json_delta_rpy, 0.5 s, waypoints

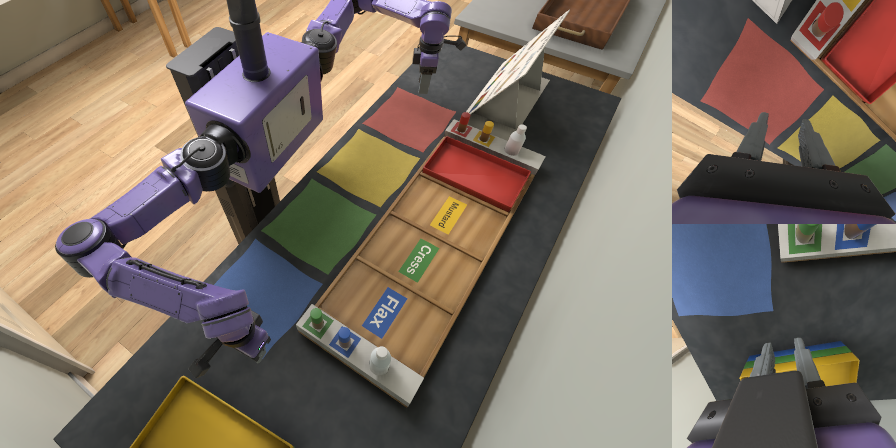R 362 -515 973, 0 1 -100, 100 2 0, 30. L 340 431 991, 0 -1 -100, 39 -92 0, 44. Base. Camera 654 -631 1800, -30 48 -83, 87 50 -3

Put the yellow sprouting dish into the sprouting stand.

{"right": {"position": {"x": -119.3, "y": -182.3, "z": -33.0}, "rotation": {"roll": -0.2, "pitch": 0.0, "yaw": -0.1}}, "left": {"position": {"x": 0.0, "y": 0.2, "z": -0.1}}}
